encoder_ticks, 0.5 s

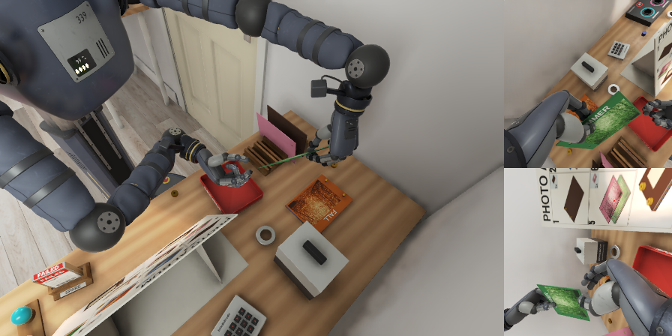R joints 46 12 -105 100 -39 -104 -125, 485 18 184, 88 37 31, 48 -65 -59, 18, tips 16 30 125, 24 63 126, 6 63 125, -10 40 66, -22 39 59. L joints 82 10 -70 43 84 -89 -8, 633 77 255, -48 16 -86, -61 65 46, 0, tips 15 -40 124, 23 -53 125, 7 -52 125, -10 -43 56, -22 -42 51. Torso joints 761. Base. Camera 640 -339 743, -20 53 -82, 92 40 3
2572,2184,848,3190,1607,867,625,18,16,30,125,24,63,126,6,63,125,-10,40,66,-22,39,59,2976,2165,1255,2541,3004,1031,1957,0,15,-40,124,23,-53,125,7,-52,125,-10,-43,56,-22,-42,51,761,0,0,2048

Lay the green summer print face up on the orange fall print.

2591,2180,906,3132,1609,970,617,19,15,30,124,24,63,126,6,64,125,-10,41,66,-21,39,59,2976,2166,1255,2543,3004,1031,1958,0,17,-55,118,22,-46,122,5,-43,120,-10,-43,56,-21,-41,51,761,0,0,2048
